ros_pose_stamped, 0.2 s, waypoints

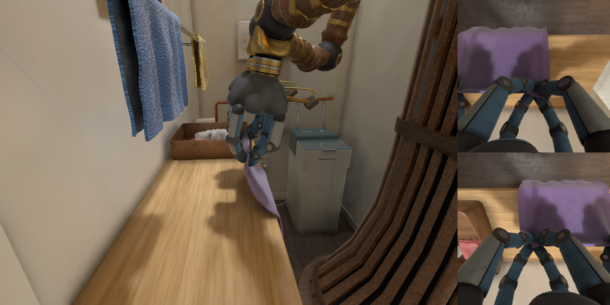R 509 -16 1002, 21 0 -98, 69 71 14, 9, tips 0 -16 176, 14 -2 176, -1 13 175, -14 0 176. L 509 149 1002, 21 0 -98, -70 70 -15, 8, tips 0 16 177, 14 3 176, -1 -11 174, -11 -1 173. Base. Camera 534 632 1202, 3 -93 -36, -100 -2 -3
right_pose: {position: {x: 0.5086, y: -0.0165, z: 1.0025}, orientation: {x: 0.377, y: 0.920, z: 0.038, w: 0.096}}
right_gripper: {position: 0.0091}
right_thumb: {thumb_x: 0.0000, thumb_y: -0.0158, thumb_z: 0.1762}
right_index: {index_x: 0.0139, index_y: -0.0020, index_z: 0.1761}
right_middle: {middle_x: -0.0006, middle_y: 0.0129, middle_z: 0.1747}
right_ring: {ring_x: -0.0145, ring_y: 0.0004, ring_z: 0.1756}
left_pose: {position: {x: 0.5086, y: 0.1486, z: 1.0017}, orientation: {x: -0.385, y: 0.917, z: -0.043, w: 0.096}}
left_gripper: {position: 0.0076}
left_thumb: {thumb_x: 0.0000, thumb_y: 0.0162, thumb_z: 0.1773}
left_index: {index_x: 0.0144, index_y: 0.0031, index_z: 0.1764}
left_middle: {middle_x: -0.0005, middle_y: -0.0110, middle_z: 0.1743}
left_ring: {ring_x: -0.0108, ring_y: -0.0008, ring_z: 0.1735}
base: {forward: 0.0000, left: 0.0000, turn_left: 0.000}

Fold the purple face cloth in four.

right_pose: {position: {x: 0.5308, y: -0.0161, z: 0.9918}, orientation: {x: 0.377, y: 0.920, z: 0.038, w: 0.098}}
right_gripper: {position: 0.0000}
right_thumb: {thumb_x: 0.0000, thumb_y: -0.0095, thumb_z: 0.1728}
right_index: {index_x: 0.0020, index_y: 0.0000, index_z: 0.1694}
right_middle: {middle_x: 0.0002, middle_y: 0.0041, middle_z: 0.1699}
right_ring: {ring_x: -0.0034, ring_y: 0.0002, ring_z: 0.1695}
left_pose: {position: {x: 0.5294, y: 0.1495, z: 0.9918}, orientation: {x: -0.384, y: 0.917, z: -0.044, w: 0.098}}
left_gripper: {position: 0.0000}
left_thumb: {thumb_x: 0.0000, thumb_y: 0.0078, thumb_z: 0.1725}
left_index: {index_x: 0.0017, index_y: 0.0002, index_z: 0.1688}
left_middle: {middle_x: 0.0003, middle_y: -0.0012, middle_z: 0.1688}
left_ring: {ring_x: -0.0031, ring_y: -0.0003, ring_z: 0.1692}
base: {forward: -0.0001, left: 0.0000, turn_left: 0.000}
